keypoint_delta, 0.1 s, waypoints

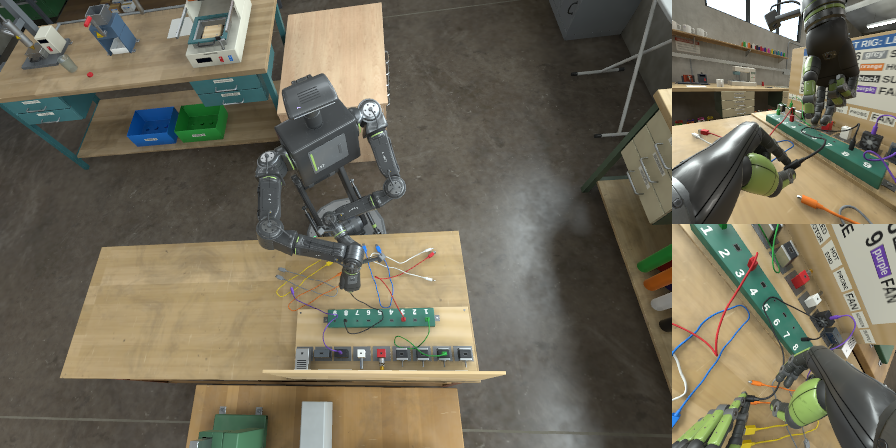R -144 1339 428, -28 85 46, 3 48 -88, 24, tips 15 27 124, 24 66 125, 6 66 125, -10 40 66, -21 39 60. L -145 1414 489, -5 64 -77, -88 34 33, 0, tips 16 -37 124, 16 -57 126, 7 -46 63, -10 -43 56, -22 -42 51. Base. Camera 1492, -13 89 44, 99 15 0

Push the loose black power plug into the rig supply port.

R512558498481451538473473543t500500500i500499500m500500500r500501499l500500499 L500499500500502501500502501t502485495i503516493m500500500r501501501l500500500 B500500500
